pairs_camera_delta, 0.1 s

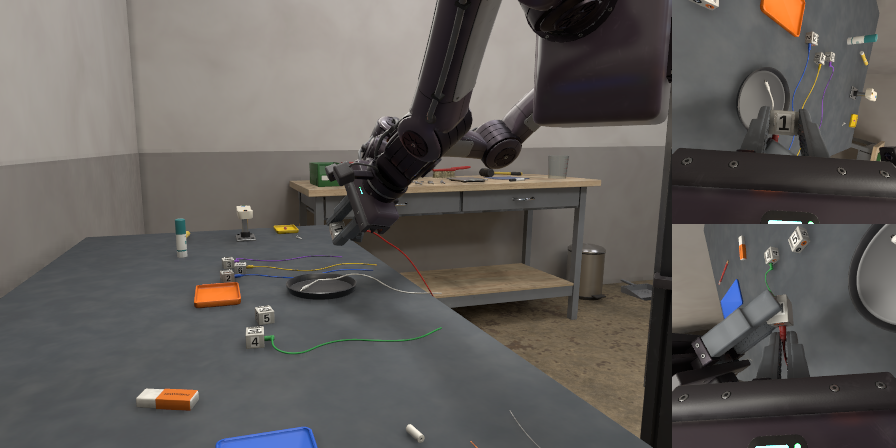R 37 14 829, -27 72 -64, 0 66 75, 6. L 3 10 820, -52 56 65, -27 -83 50, 29. Camera 277, -1 -99 -16

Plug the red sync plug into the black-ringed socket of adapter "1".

R: position x=+0 y=+0 z=-1 rotation rx=-0.1 ry=-0.1 rz=+0.0 grip=+12 | L: position x=-1 y=+1 z=+0 rotation rx=+0.0 ry=-0.1 rz=+0.1 grip=-29
